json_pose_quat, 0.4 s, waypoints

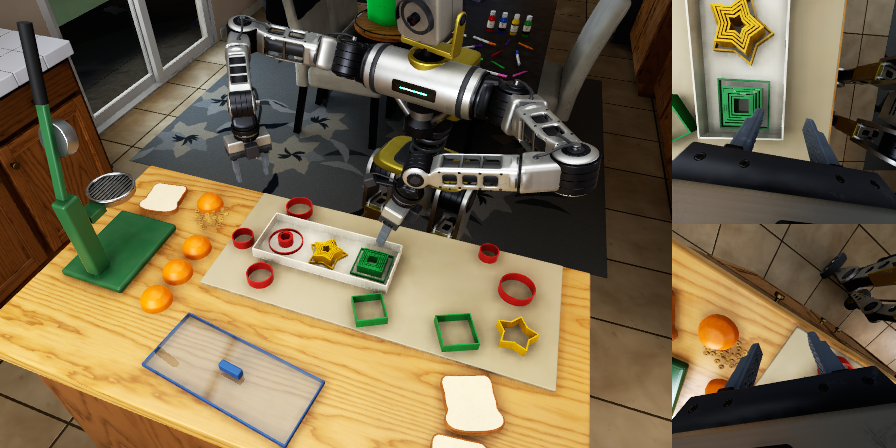R 380 -320 1022, 1 0 -100, -84 54 0, 64. L 374 87 1016, 1 -26 -97, -100 -4 0, 56. Base. Camera 1139 438 1843, -60 -39 -69, -54 84 -1
{"right": {"position": [0.380, -0.320, 1.022], "rotation": [0.002, -0.480, 0.877, -0.001], "gripper": 0.064}, "left": {"position": [0.374, 0.087, 1.016], "rotation": [0.090, 0.714, -0.688, 0.095], "gripper": 0.056}, "base": [0.000, 0.000, 0.000]}

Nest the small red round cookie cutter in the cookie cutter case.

{"right": {"rotation": [0.002, -0.480, 0.877, -0.002]}, "left": {"position": [0.308, 0.217, 1.016], "rotation": [0.118, 0.626, -0.765, 0.094]}}
